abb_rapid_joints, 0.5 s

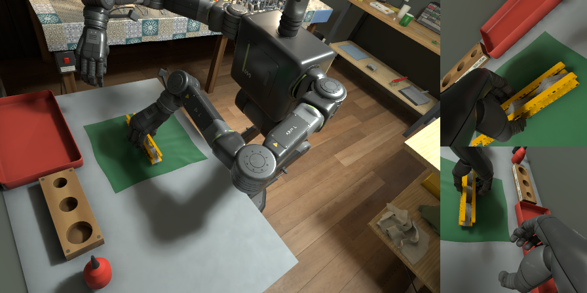R joints 93 56 -74 93 102 -68 -24, 540 -223 129, 0 0 -100, 51 86 0, 52, tips 15 14 124, 21 80 125, 4 81 125, -12 81 122, -27 83 109. L joints 84 17 -84 108 41 -93 84, 488 -21 31, 0 0 -100, -100 5 0, 27, tips 15 -25 124, 21 -67 125, 4 -66 125, -13 -66 122, -27 -64 109. Torso joints 202. Base. Camera 729 494 672, -52 -44 -73, -80 55 24
T_ROB_R: MoveAbsJ [93.0,55.6,-74.4,93.4,102.2,-67.5,-23.6], vmax, fine, tool0;
T_ROB_R: g_MoveTo 51.8;
T_ROB_R: Set_thumb [14.7,13.7,124.1];
T_ROB_R: Set_index [20.9,80.2,125.4];
T_ROB_R: Set_middle [4.1,80.7,125.4];
T_ROB_R: Set_ring [-12.4,81.1,121.7];
T_ROB_R: Set_little [-27.3,83.2,108.8];
T_ROB_L: MoveAbsJ [84.3,17.1,-84.4,107.8,41.1,-92.5,84.1], vmax, fine, tool0;
T_ROB_L: g_MoveTo 26.7;
T_ROB_L: Set_thumb [15.0,-24.8,124.2];
T_ROB_L: Set_index [20.6,-66.6,125.2];
T_ROB_L: Set_middle [3.7,-66.3,125.3];
T_ROB_L: Set_ring [-12.6,-65.6,121.8];
T_ROB_L: Set_little [-27.5,-64.5,108.9];
Set_torso [202.2];
Set_base [0.0,0.0,0.0];

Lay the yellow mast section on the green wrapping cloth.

T_ROB_R: g_MoveTo 51.6;
T_ROB_R: Set_index [20.9,80.9,125.6];
T_ROB_R: Set_middle [4.1,80.5,125.3];
T_ROB_R: Set_ring [-12.4,80.9,121.7];
T_ROB_L: MoveAbsJ [83.1,17.2,-85.2,107.3,39.8,-91.6,84.3], vmax, fine, tool0;
T_ROB_L: g_MoveTo 12.1;
T_ROB_L: Set_thumb [12.9,-51.2,115.2];
T_ROB_L: Set_index [20.3,-51.5,120.4];
T_ROB_L: Set_middle [4.1,-58.9,122.9];
T_ROB_L: Set_ring [-12.5,-62.3,121.1];
T_ROB_L: Set_little [-27.5,-63.5,108.9];
Set_base [-0.1,0.2,0.0];
